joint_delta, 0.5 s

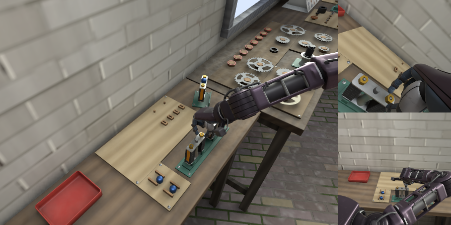R joints 105 42 -123 105 56 -49 75, 555 -143 971, 0 0 -100, 100 10 0, 9, tips 8 24 105, 19 52 106, 6 38 58, -8 34 53, -18 34 48. Torso joints 694. Base. Camera 263 254 1536, 53 -47 -70, -66 -75 1

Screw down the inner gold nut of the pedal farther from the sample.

R500500500500500500500492t504516497i500484496m500500500r500500500l500500500
